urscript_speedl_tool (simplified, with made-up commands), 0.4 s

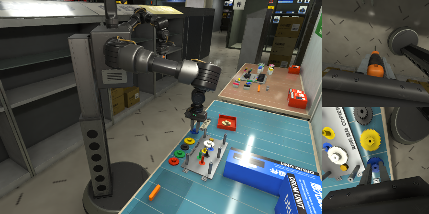R 205 613 939, 0 100 0, -86 0 51, 21. L 19 370 1525, 0 100 0, -54 0 -84, 33. Base. Camera 661, 1 45 89, 100 -2 0

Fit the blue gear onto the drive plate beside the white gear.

right: speedl(in_tool([0.034, -0.057, -0.120, 0.00, 0.00, 0.00]), a=5)
right: rq_move(255)
left: speedl(in_tool([0.000, 0.000, 0.000, 0.00, 0.00, 0.00]), a=5)
left: rq_move(252)
set_base([0.000, 0.000, 0.000])
